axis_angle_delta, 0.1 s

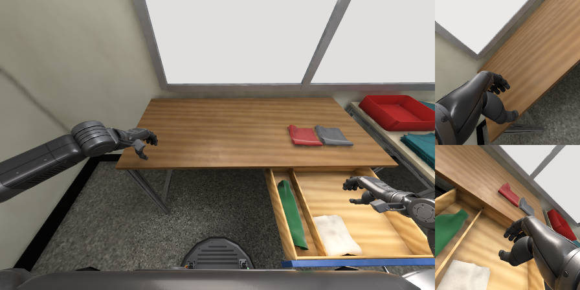R 291 -505 908, 11 -1 -99, 99 -8 11, 31, tips 15 24 124, 21 70 125, 4 70 125, -13 70 122, -28 72 109. L 439 271 994, 8 -2 -100, -97 21 -8, 56, tips 15 -11 125, 21 -82 125, 4 -83 126, -13 -83 121, -27 -85 109. Base. Head 0 49. Camera 70 0 1446, 66 0 -75, 0 -100 0

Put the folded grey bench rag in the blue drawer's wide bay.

right position: 2.6 0.1 1.5; rotation: -0.21 -0.98 -0.01 2.3; thumb: 0.0 0.0 0.0; index: 0.0 0.0 0.0; middle: 0.0 0.0 0.0; ring: 0.1 -0.1 0.0; little: 0.0 0.0 0.0
left position: 0.0 0.0 0.0; thumb: 0.0 0.0 0.0; index: 0.0 0.0 0.0; middle: 0.0 0.0 0.0; ring: 0.0 0.0 0.0; little: 0.0 0.0 0.0
base: 0.0 0.0 0.0
